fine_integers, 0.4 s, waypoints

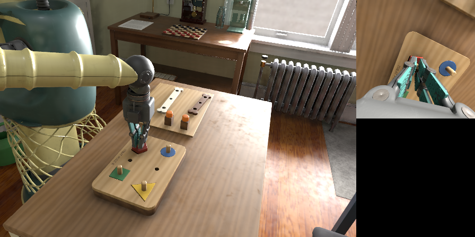R 621 -129 75, 0 0 -100, 94 33 0, 8. Camera 1048 -631 597, -42 72 -55, 84 54 6
62128,-12931,7485,-18134,-25641,-28,794

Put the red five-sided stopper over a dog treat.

62135,-12976,6168,-18133,-25655,-30,0
